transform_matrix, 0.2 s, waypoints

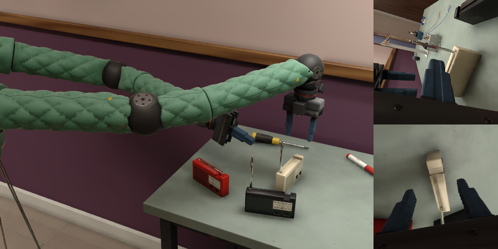R 1071 -419 152, -8 -6 -100, 66 -76 -1, 60. L 917 -400 146, 55 -81 -21, -19 12 -97, 0. Camera 379 -1640 886, 24 86 -45, 96 -27 -2
right matrix: 0.751 0.656 -0.080 1.071 0.653 -0.755 -0.058 -0.419 -0.098 -0.009 -0.995 0.152; gripper: 0.060
left matrix: -0.813 -0.192 0.549 0.917 -0.575 0.121 -0.809 -0.400 0.089 -0.974 -0.209 0.146; gripper: 0.000

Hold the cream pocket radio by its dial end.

right matrix: 0.773 0.629 -0.081 1.081 0.626 -0.777 -0.067 -0.413 -0.105 0.001 -0.994 0.117
left matrix: -0.813 -0.191 0.550 0.917 -0.576 0.121 -0.809 -0.400 0.088 -0.974 -0.209 0.146
